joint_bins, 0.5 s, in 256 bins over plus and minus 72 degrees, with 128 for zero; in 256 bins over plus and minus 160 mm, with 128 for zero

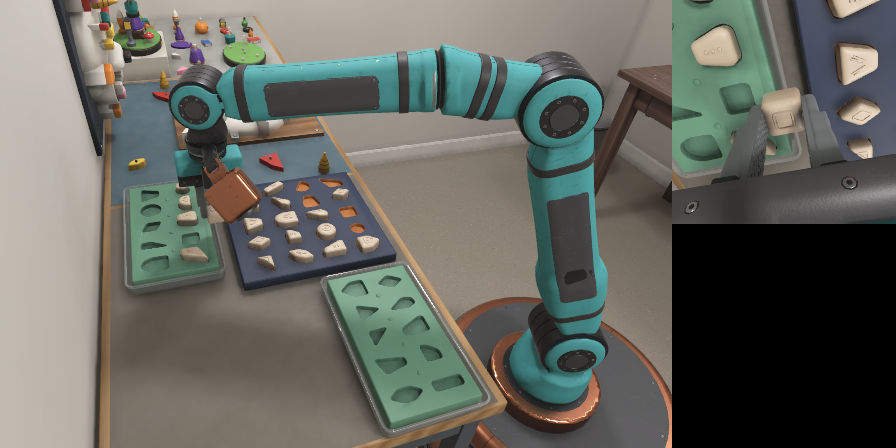R joints 20 17 82 0 81 -111, 782 -267 90, 0 0 -100, -100 -2 0, 28. Base. Camera 824 493 673, -27 -72 -64, -95 31 6

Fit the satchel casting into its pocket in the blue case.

136 109 152 128 123 120 1 128 128 128
